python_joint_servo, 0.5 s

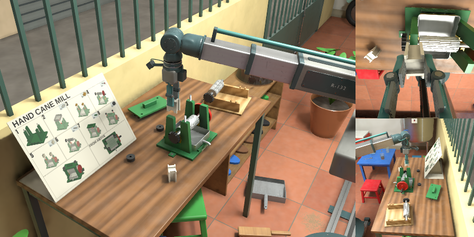R joints -21 100 129 133 0 -100 16, 713 259 219, 0 0 -100, 9 -100 0, 26. Torso joints 637. Camera 77 1194 883, 46 -70 -55, -84 -55 0
arm.servo_j([-0.373, 1.737, 0.129, 0.133, 0.000, -1.737, 0.287])
arm.gripper.move(0.026)
torso.move(0.637)

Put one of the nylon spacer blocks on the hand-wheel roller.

arm.servo_j([-0.388, 1.714, 0.117, 0.122, 0.000, -1.714, 0.389])
arm.gripper.move(0.015)
